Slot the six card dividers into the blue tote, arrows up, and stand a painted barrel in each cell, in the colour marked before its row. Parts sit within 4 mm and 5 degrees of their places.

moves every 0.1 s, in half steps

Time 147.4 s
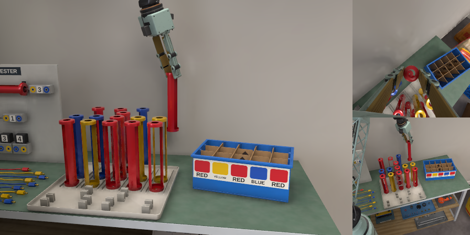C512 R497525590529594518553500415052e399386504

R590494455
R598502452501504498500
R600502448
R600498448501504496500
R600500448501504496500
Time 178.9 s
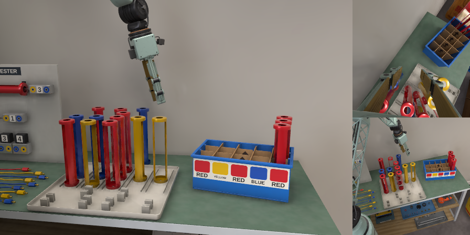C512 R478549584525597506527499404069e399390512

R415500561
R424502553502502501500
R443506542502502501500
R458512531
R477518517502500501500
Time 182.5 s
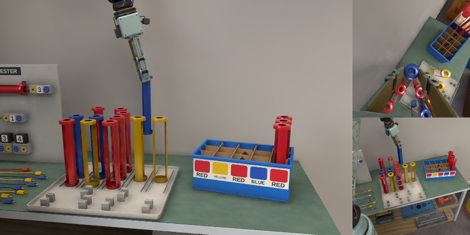C512 R468528592525597507526500403052e385381510

R573474470
R585490465
R593500461
R600502458
R600500456
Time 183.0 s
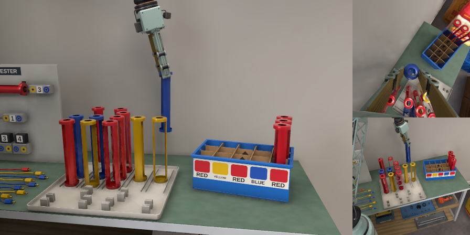C512 R489525583524597507526500403052e396385505

R601498457
R600500456
R601500457
R600500456
R601500457
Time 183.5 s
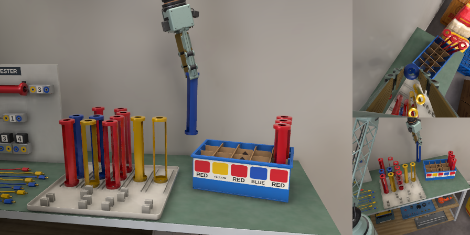C512 R516525572524597507526500403052e411392501

R600500458
R600500458
R600500456
R600500456
R599500457
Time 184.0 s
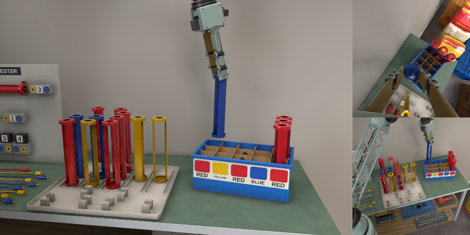C512 R542525561524597507526500403052e427403496

R600500458
R601500457
R600502458
R593500461
R582502465
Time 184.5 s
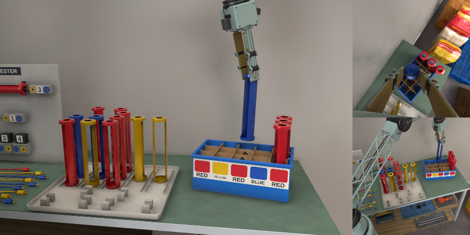C512 R567524550524597507526500403052e444420492

R566506473
R547512481
R526516490
R510514497
R502510501
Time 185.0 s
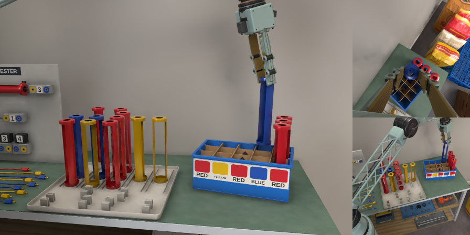C512 R578527545525596507526500403052e451429490

R500506500
hold
hold
hold
R500504503
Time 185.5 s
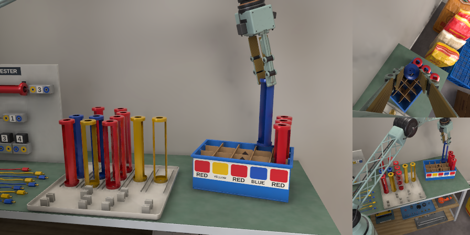C512 R578528545526596507526500403052e451429490

R500508503
R502516501
R500522500
R500536500
R500548500
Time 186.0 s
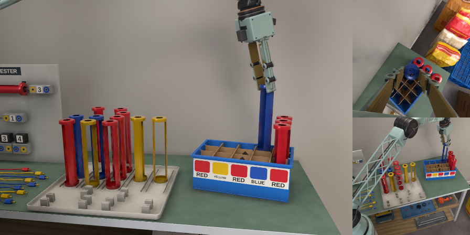C512 R578535546526596507526500403052e451431491

R500566500
R500580500
R500586500
R500580500
R500564500
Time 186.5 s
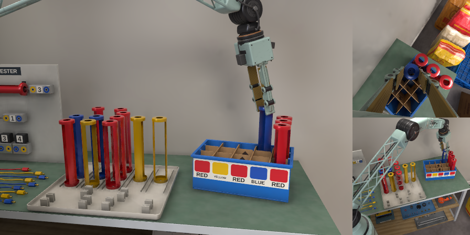C512 R579553546526596507526500403052e454437492

R498548499
R498534499
R500520500500500500517
R500510500
hold
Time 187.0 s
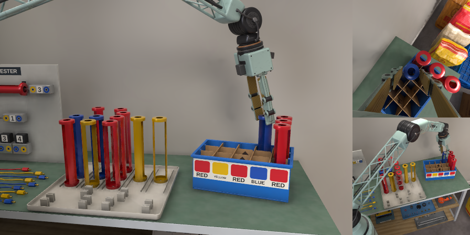C512 R579562546526596507526500403069e456441493

hold
hold
hold
R500486500
R500470500
R494450501
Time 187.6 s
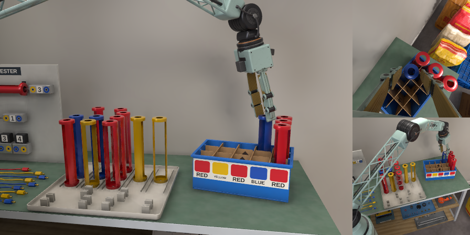C512 R579559546526596507526500403069e455439493

R489446501
R470456502500498500500
R448474503499494502500
R419488503498492503500
R401494507498490503500
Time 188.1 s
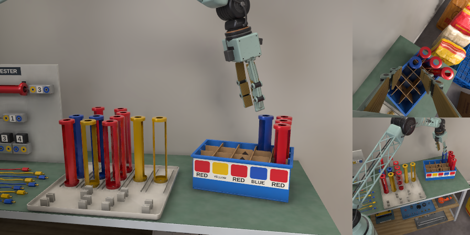C512 R568550546526596508529500404069e447425492

R388498507496490505500
R385496508498490506500
R388498507497490508500
R387498506497490508500
R387498509497490508500
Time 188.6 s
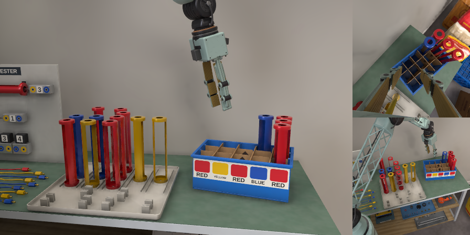C512 R536550548524597508538499408069e431405492

R387498506497490508500
R388500507497490508500
R388500507495488509500
R388500507495488509500
R388498507498490509500
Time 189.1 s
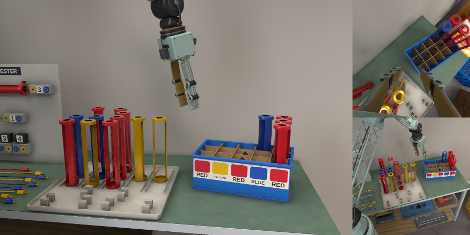C512 R507549550520598509547498412069e416391493

R387500506498490509500
R388498507497490508500
R387500509497490508500
R387498509497488508500
R388498507497488508500
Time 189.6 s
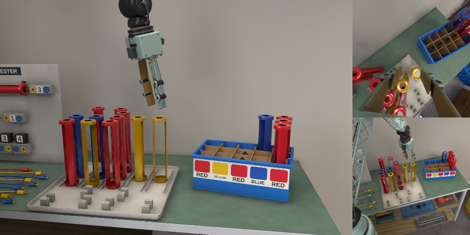C512 R480549552517598509554498416069e401381493

R388500507497490508500
R387500509497490508500
R388500507497488508500
R388498507497488508500
R387500509498490509500
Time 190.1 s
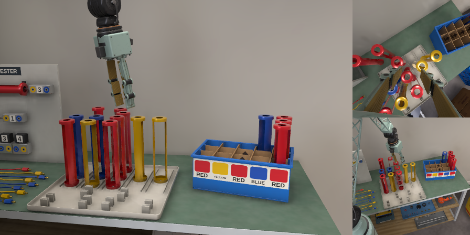C512 R448548553514599508563498422069e386373494

R387498509498490509500
R390500509497490508500
R388498507497488508500
R387500509498490506500
R394500507498490506500
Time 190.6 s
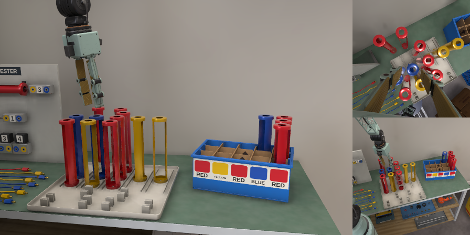C512 R419548555511599508570498428069e371367495

R403500508500490507500
R425504508500492507500
R446510504498494506500
R469520504
R488522503
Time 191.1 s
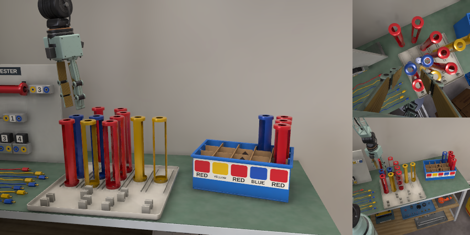C512 R404550556509599507573498432069e363366497

R497514500
hold
R500498500500500503500
hold
hold
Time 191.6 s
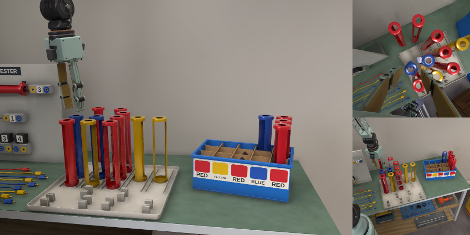C512 R403552556507600507573500432069e364367498

R500512503
R502526504
R502542504
R502546501
R500538500
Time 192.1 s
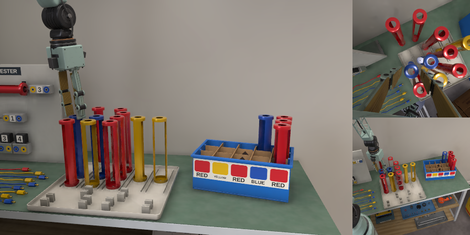C512 R404560557506600507574500432069e368371504

R500526500
R500512500
hold
hold
R498498499500500500478
R500500500
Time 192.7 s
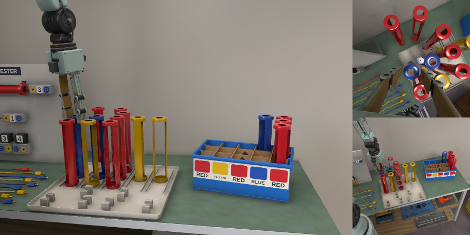C512 R404562557507600507573500432069e370373506

R500500500
hold
hold
hold
R500498500500500500493
R500486500500500500504
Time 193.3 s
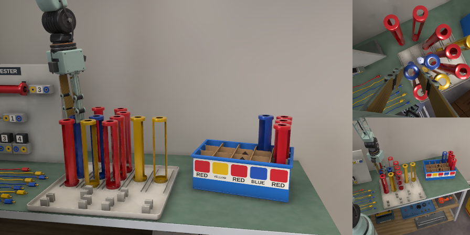C512 R404562557507600507573500432053e370373506

R500468500
R500438500
R500412500
R500394500
R500390500
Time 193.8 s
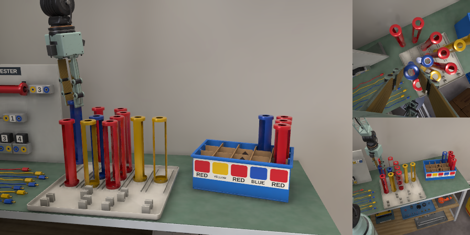C512 R404545557507600507573500432053e362364494

R500388500
R500388500
R500388500
R500390500
R502392501
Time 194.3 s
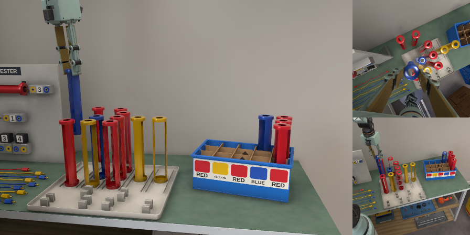C512 R404516557507600507573500432053e350355475

R503396502
R510412503
R521432506500502500500
R546460513
R569480518500504500500
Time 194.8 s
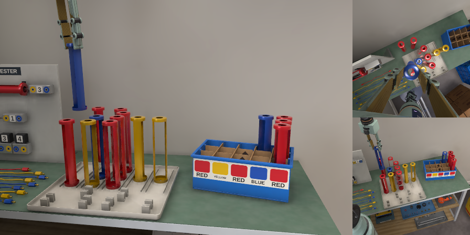C512 R408495558507600507573500432053e346352467

R591496522500506500500
R606502523501506498500
R611504523501508496500
R612504518501508496500
R612506515502508494500
